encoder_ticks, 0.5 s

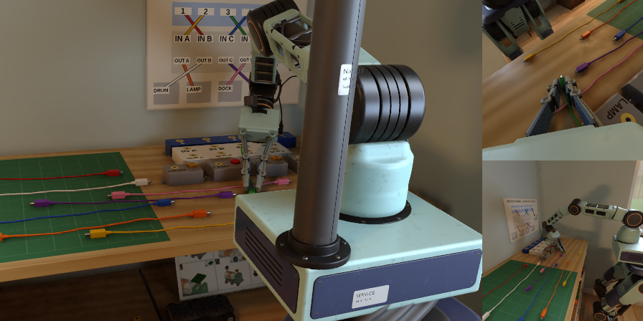R joints 1 76 -25 53 32 104 2, 491 -40 27, -65 33 -68, 45 89 1, 13. Torso joints 350. Base. Camera -597 453 501, 87 -37 -34, -37 -93 6
2055,2908,1759,2651,2407,3229,2065,13,350,0,0,2048

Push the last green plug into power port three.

2058,2919,1761,2641,2408,3226,2067,0,350,0,0,2048
